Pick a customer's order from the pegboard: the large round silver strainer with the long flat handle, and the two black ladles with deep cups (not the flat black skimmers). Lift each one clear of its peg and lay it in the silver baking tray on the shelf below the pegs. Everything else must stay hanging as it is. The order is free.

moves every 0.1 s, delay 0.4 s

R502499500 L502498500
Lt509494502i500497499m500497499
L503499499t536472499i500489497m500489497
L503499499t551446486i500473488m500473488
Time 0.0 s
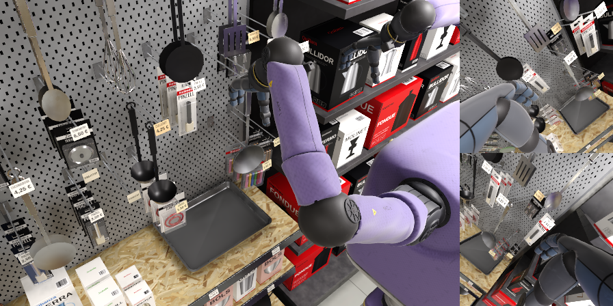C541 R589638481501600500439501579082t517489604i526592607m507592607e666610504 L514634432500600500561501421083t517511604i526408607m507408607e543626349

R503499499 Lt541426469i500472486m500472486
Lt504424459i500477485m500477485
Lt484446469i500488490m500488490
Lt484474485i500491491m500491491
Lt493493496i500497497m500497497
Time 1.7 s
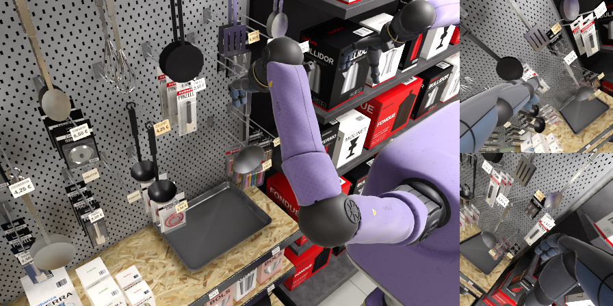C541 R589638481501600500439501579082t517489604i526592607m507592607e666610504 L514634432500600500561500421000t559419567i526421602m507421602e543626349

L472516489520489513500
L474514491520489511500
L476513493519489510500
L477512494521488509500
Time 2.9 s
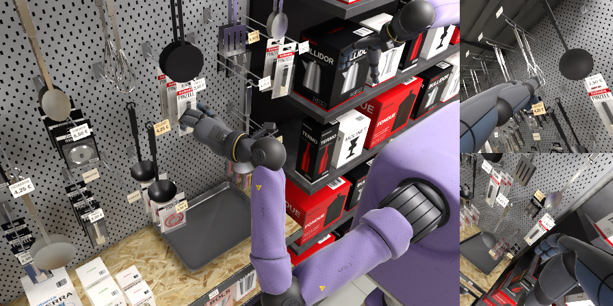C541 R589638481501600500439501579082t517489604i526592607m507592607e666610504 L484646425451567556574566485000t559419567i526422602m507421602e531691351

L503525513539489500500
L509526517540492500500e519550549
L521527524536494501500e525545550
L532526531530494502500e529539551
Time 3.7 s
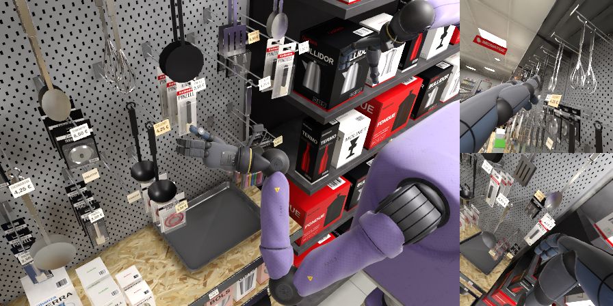C541 R589638481501600500439501579082t517489604i526592607m507592607e666610504 L484662434415518550552548571000t559419567i526422602m507422602e544724382

L545512536503503501500e522510529
L544512537506507498500e525509530
L542512538511511494500e524506528
L540513539516515490500e518501525
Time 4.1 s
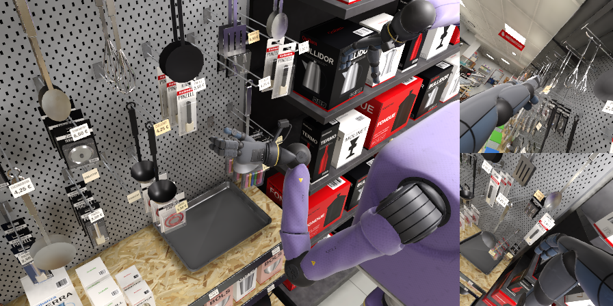C541 R589638481501600500439501579082t517489604i526592607m507592607e666610504 L501669448413506549547540579000t559419567i526422602m507422602e552731393

L528511541518516487500e511497524
L513509542516516487500e501492521
L497504538511511491500e493489518
L486500531505505496500e487486515
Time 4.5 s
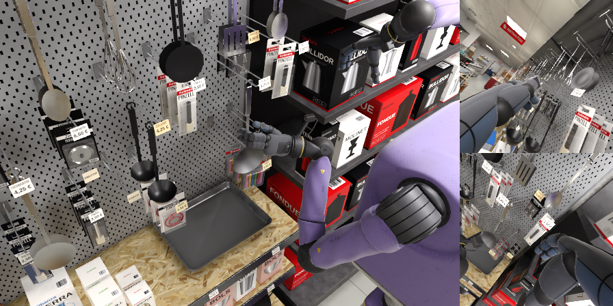C541 R589638481501600500439501579082t517489604i526592607m507592607e666610504 L522675467420502560559526577000t559419567i526422602m507422602e564735409

L485498522e483485510
L490497513e487488506
L495498505500500500500e494494504
L500498501
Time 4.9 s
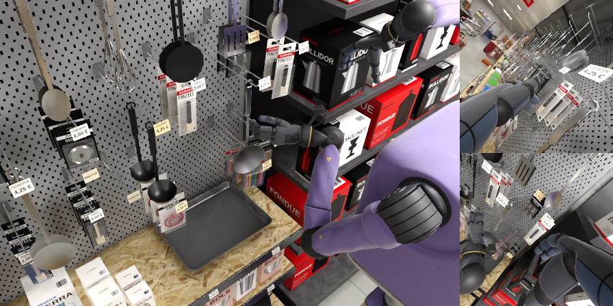C541 R589638481501600500439501579082t517489604i526592607m507592607e666610504 L525678486433500574574501567000t559419567i526422602m507422602e562730417

hold
hold
hold
hold
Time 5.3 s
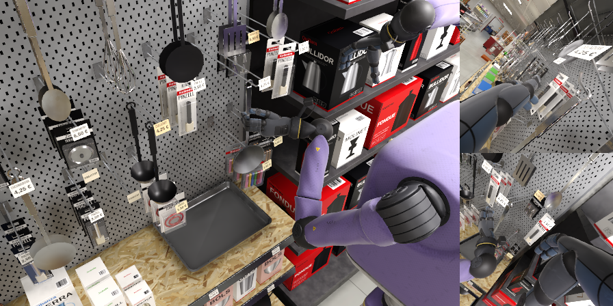C541 R589639481501600500439501579082t517489604i526592607m507592607e666610504 L521678491434500575575500566000t559419567i526422602m507422602e559727419

L502499499
L503498498
hold
hold
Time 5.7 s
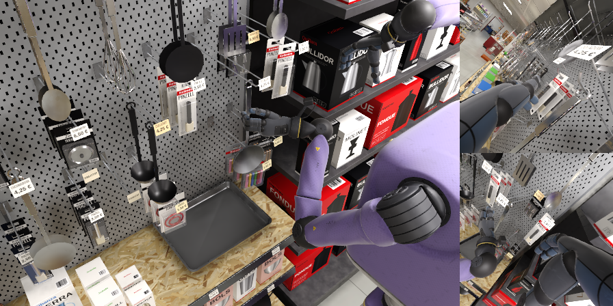C541 R589638481501600500439501579082t517489604i526592607m507592607e666610504 L521678491434500575575500566000t559419567i526422602m507422602e559727419

hold
L494498507i500515497m500515497
L486498515
L483498519i500515497m500515497
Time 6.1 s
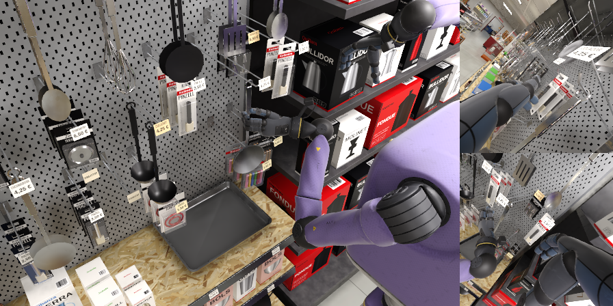C541 R589638481501600500439501579082t517489604i526592607m507592607e666610504 L521678491434500575575500566000t559419567i526422602m507422602e559727419

L484498519i500514495m500514495e495488512
L488499514i500514494m500514494e495490509
L493499509500500500500i500513493m500513493e497493507
L497498504i500512492m500512492
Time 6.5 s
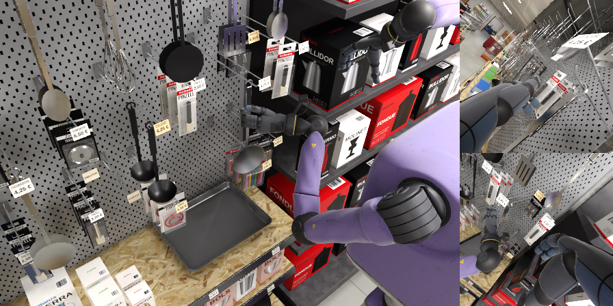C541 R589638481501600500439501579082t517489604i526592607m507592607e666610504 L517678496434500575575500566000t559419567i526434599m507434599e558726421

Li500511491m500511491
Li500512490m500512490
Li500512489m500512489
Li500512487m500512487
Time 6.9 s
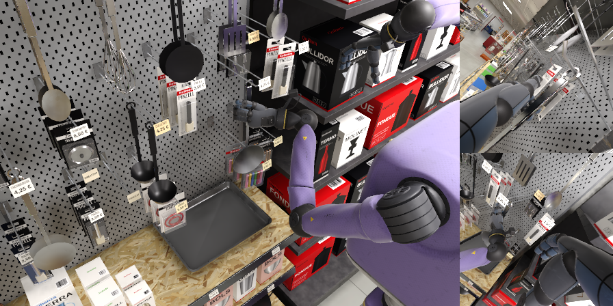C541 R589638481501600500439501579082t517489604i526592607m507592607e666610504 L512678502434500575575500566000t559419567i526450593m507450593e557722424

Li500503497m500503497
Li500500499m500500499
Lt498499500i500501497m500501497
Lt497499500i500502495m500502495
